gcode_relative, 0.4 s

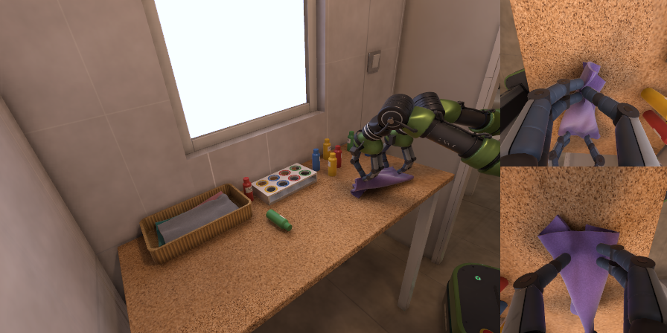R 530 34 46, -1 0 -100, -90 43 1, 37, tips 0 -28 146, 12 27 146, -12 26 147. L 604 189 80, 0 0 -100, 90 -43 0, 0, tips 0 6 142, 12 -9 145, -12 -8 145. Base. Camera 504 949 517, 53 -72 -45, -84 -53 -13

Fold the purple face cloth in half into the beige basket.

T1 G91 G1 X-0.3 Y0.0 Z-10.4 A0.0 B0.0 C0.0 S36.7
